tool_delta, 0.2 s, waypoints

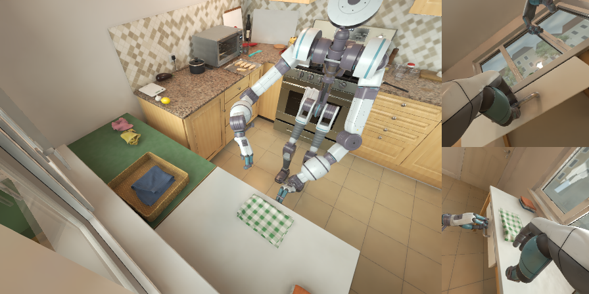R 115 941 796, -5 100 -7, 30 -5 -95, 53, tips 22 21 154, 30 95 154, 6 95 154. L 320 1174 640, -58 34 -74, 21 94 27, 0, tips 21 -50 152, 28 -66 154, 7 -64 153. Base. Camera 1859, -3 71 70, 100 4 0

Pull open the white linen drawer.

R501499499500500500501t500500500i500501500m500501500 L500510470500500500500t504477491i501516493m500507496 B500500500
